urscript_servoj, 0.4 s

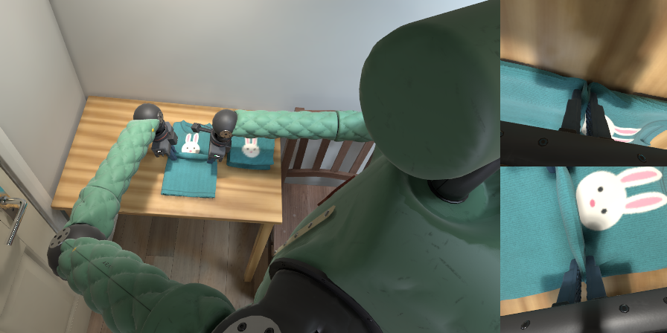R joints 10 42 -39 106 38 -74 2, 609 -265 18, 17 13 -98, 62 -78 0, 8. L joints 51 6 -82 65 -109 74 95, 711 -186 19, -24 -20 -95, 62 -78 0, 8. Torso joints 945. Base. Camera 124 298 1139, 27 -47 -84, -77 -63 11
servoj([0.1733, 0.7364, -0.6840, 1.8550, 0.6572, -1.2839, 0.0266]) # right
rq_move(236) # right
servoj([0.8846, 0.1063, -1.4262, 1.1400, -1.9037, 1.3000, 1.6512]) # left
rq_move(235) # left
set_torso([0.945])
set_base([0.000, 0.000, 0.0000])

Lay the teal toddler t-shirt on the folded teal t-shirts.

servoj([0.1775, 0.7413, -0.6803, 1.8586, 0.6639, -1.2933, 0.0287]) # right
rq_move(240) # right
servoj([0.8903, 0.1036, -1.4249, 1.1421, -1.9008, 1.3070, 1.6557]) # left
rq_move(239) # left
set_base([0.000, 0.000, -0.0002])
